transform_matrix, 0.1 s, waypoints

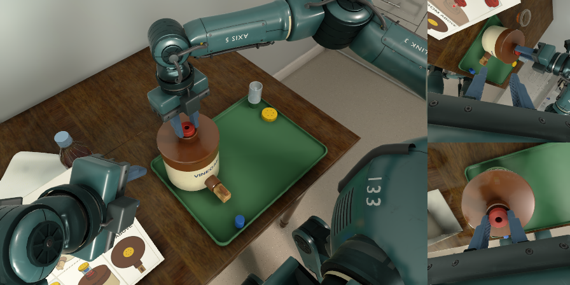R 473 97 189, -7 0 -100, -1 -100 0, 31. L 358 272 303, 34 -55 -76, 38 -66 65, 40. Base. Camera 123 305 707, 44 -36 -82, -65 -76 -2
right matrix: 0.998 -0.012 -0.070 0.473 -0.012 -1.000 -0.004 0.097 -0.070 0.005 -0.998 0.189; gripper: 0.031
left matrix: 0.861 0.382 0.336 0.358 0.509 -0.659 -0.553 0.272 0.010 0.648 -0.762 0.303; gripper: 0.040
base: 0.000 0.000 0.000

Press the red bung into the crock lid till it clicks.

right matrix: 0.997 -0.012 -0.071 0.473 -0.012 -1.000 -0.003 0.097 -0.071 0.004 -0.997 0.180; gripper: 0.000
left matrix: 0.861 0.382 0.336 0.359 0.509 -0.659 -0.553 0.272 0.010 0.647 -0.762 0.303
